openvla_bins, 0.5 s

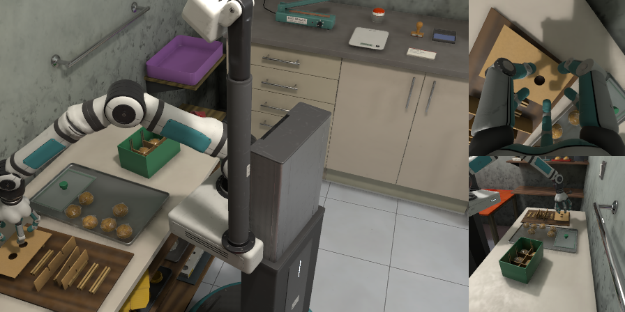R -683 229 1534, -24 71 67, 58 -45 68, 69, tips 0 -42 147, 41 -13 147, 25 34 146, -25 34 147, -40 -13 146. Base. Camera 1223, 0 -79 -62

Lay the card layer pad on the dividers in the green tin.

115 152 125 128 125 133 111 128 128 128 128 128 128 128 128 128 128 128 128 128 128 128 128 128 128
